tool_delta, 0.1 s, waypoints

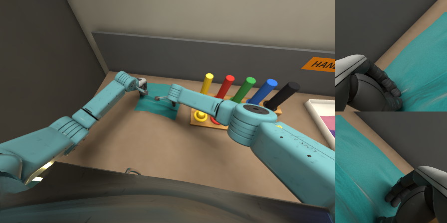R 41 597 450, 0 100 0, 20 0 98, 29, tips 15 25 124, 21 68 124, 4 69 124. L -140 579 501, 1 100 2, -20 2 -98, 0, tips 16 -38 123, 20 -53 125, 4 -54 124. Base. Head 9 57. Camera 1412, 0 84 54, 100 0 0

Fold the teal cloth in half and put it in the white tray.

R499501502499499500510t501495501i500505501m500504501 L500500501500500500500t500494498i500504499m500501499 B500500500 E499500
